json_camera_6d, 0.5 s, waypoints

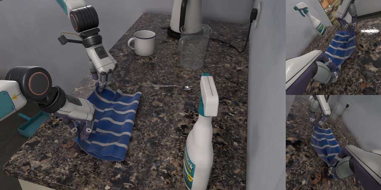R -172 96 758, -8 80 59, 87 -23 44, 0, tips 15 41 123, 21 57 122, 4 51 125, -12 48 120, -28 50 106. L -144 -29 932, -12 78 61, -70 -50 50, 0, tips 16 -41 123, 21 -59 122, 3 -51 124, -13 -48 119, -28 -50 106. Camera 574, 1 -81 -59
{"right": {"position": [-0.172, 0.096, 0.758], "rotation": [-0.489, -0.548, 0.679, 0.869, -0.232, 0.438], "gripper": 0.000, "thumb": [0.015, 0.041, 0.123], "index": [0.021, 0.057, 0.122], "middle": [0.004, 0.051, 0.125], "ring": [-0.012, 0.048, 0.120], "little": [-0.028, 0.050, 0.106]}, "left": {"position": [-0.144, -0.029, 0.932], "rotation": [-0.703, 0.365, -0.611, -0.700, -0.505, 0.504], "gripper": 0.000, "thumb": [0.016, -0.041, 0.123], "index": [0.021, -0.059, 0.122], "middle": [0.003, -0.051, 0.124], "ring": [-0.013, -0.048, 0.119], "little": [-0.028, -0.050, 0.106]}}

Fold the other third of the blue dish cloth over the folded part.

{"right": {"position": [-0.171, 0.094, 0.755], "rotation": [-0.478, -0.549, 0.686, 0.874, -0.219, 0.434], "gripper": 0.000, "thumb": [0.015, 0.042, 0.122], "index": [0.022, 0.056, 0.121], "middle": [0.004, 0.047, 0.123], "ring": [-0.012, 0.048, 0.120], "little": [-0.028, 0.050, 0.106]}, "left": {"position": [-0.142, -0.031, 0.929], "rotation": [-0.691, 0.369, -0.622, -0.711, -0.502, 0.493], "gripper": 0.000, "thumb": [0.015, -0.043, 0.122], "index": [0.021, -0.056, 0.122], "middle": [0.004, -0.047, 0.122], "ring": [-0.013, -0.048, 0.119], "little": [-0.028, -0.050, 0.106]}}
